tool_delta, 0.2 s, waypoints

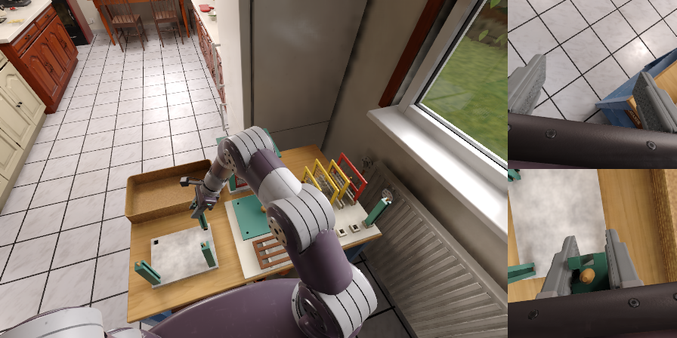R -218 727 425, -52 84 -17, -30 1 95, 30. L -473 648 -23, -61 73 31, 45 0 89, 94. Base. Camera 1679, 0 75 66, 100 0 0

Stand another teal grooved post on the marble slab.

R498500504500500500481 L500500500500500500500 B500500500
